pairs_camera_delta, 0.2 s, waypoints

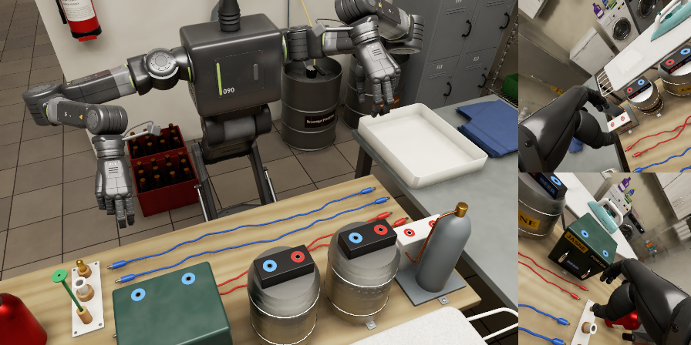R -316 96 952, -9 80 59, 32 58 -75, 48, tips 15 15 124, 24 76 126, 6 79 125, -10 40 66, -21 39 60. L 256 -156 925, 10 75 65, -37 -58 73, 48, tips 15 -15 124, 24 -76 126, 6 -79 125, -10 -40 66, -21 -39 60. Base. Camera 1002, -3 -75 -67

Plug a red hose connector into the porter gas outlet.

R: position x=-2 y=+28 z=+20 rotation rx=-0.8 ry=-0.8 rz=+0.2 grip=-16 thumb thumb_x=+0 thumb_y=+9 thumb_z=+0 index index_x=+0 index_y=-6 index_z=+0 middle middle_x=+0 middle_y=-10 middle_z=+0 ring ring_x=+0 ring_y=+0 ring_z=+0 little little_x=+0 little_y=+0 little_z=+0 | L: position x=+11 y=+14 z=+58 rotation rx=+0.1 ry=+0.7 rz=-1.5 grip=-16 thumb thumb_x=+0 thumb_y=-9 thumb_z=+0 index index_x=+0 index_y=+6 index_z=+0 middle middle_x=+0 middle_y=+10 middle_z=+0 ring ring_x=+0 ring_y=+0 ring_z=+0 little little_x=+0 little_y=+0 little_z=+0 | base forward=+0 left=+0 turn_left=+0.0
